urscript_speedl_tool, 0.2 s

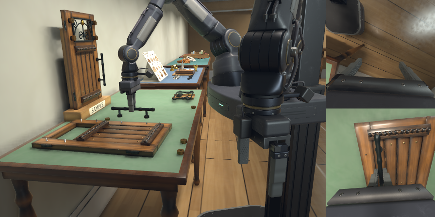R -140 278 1044, 0 100 -1, -24 -1 -97, 13. L 169 253 444, 0 100 0, 15 0 -99, 110. Base. Camera 385, -1 26 97, 100 4 0

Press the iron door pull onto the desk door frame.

speedl(in_tool([-0.068, -0.195, 0.058, -0.01, 0.00, 0.04]), a=5) # right
rq_move(254) # right
speedl(in_tool([0.000, 0.000, 0.000, 0.00, 0.00, 0.00]), a=5) # left
rq_move(0) # left
set_base([0.000, 0.000, 0.00])
